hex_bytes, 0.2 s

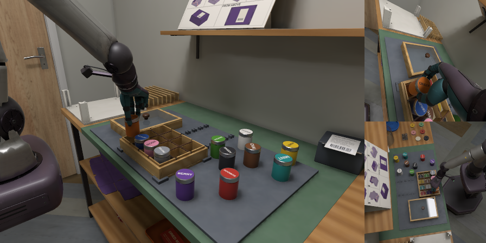R -166 266 701, 1 100 1, 10 -1 100, 41, tips 15 17 125, 24 74 126, 7 72 125, -10 43 56, -22 42 51. Base. Camera 394, 0 37 93, 100 1 0

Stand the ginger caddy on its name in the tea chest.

7FC7FB8A382A8057FFBB8800800800800800800800800800800800800800800800800800800
